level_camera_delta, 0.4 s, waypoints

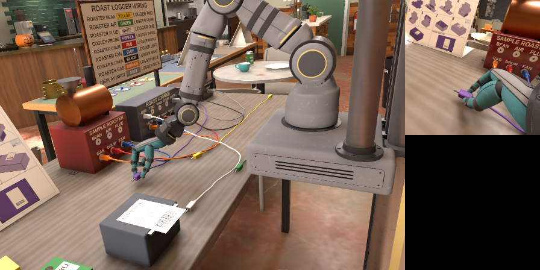R -213 417 786, -25 82 -51, -90 0 43, 4, tips 13 26 104, 14 48 105, 5 37 60. Base. Camera 448, -3 37 93, 100 8 0

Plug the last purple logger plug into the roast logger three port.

R510444540501519507496t501505498i501495498m500500497
